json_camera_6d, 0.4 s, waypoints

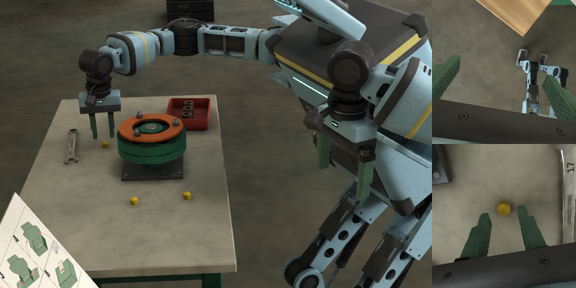R -317 -30 1833, 2 90 44, -99 8 -11, 36. L 226 57 1164, 1 90 44, -43 -39 82, 110. Base. Camera 817, -2 -90 -44
{"right": {"position": [-0.317, -0.030, 1.833], "rotation": [0.136, 0.434, -0.891, -0.990, 0.079, -0.113], "gripper": 0.036}, "left": {"position": [0.226, 0.057, 1.164], "rotation": [-0.904, 0.199, -0.378, -0.427, -0.391, 0.815], "gripper": 0.110}, "base": [0.000, 0.000, 0.000]}

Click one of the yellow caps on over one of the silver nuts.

{"right": {"position": [-0.316, -0.004, 1.845], "rotation": [0.136, 0.433, -0.891, -0.990, 0.079, -0.113], "gripper": 0.036}, "left": {"position": [0.226, 0.057, 1.164], "rotation": [-0.904, 0.199, -0.378, -0.427, -0.391, 0.815], "gripper": 0.110}, "base": [0.000, 0.000, 0.000]}
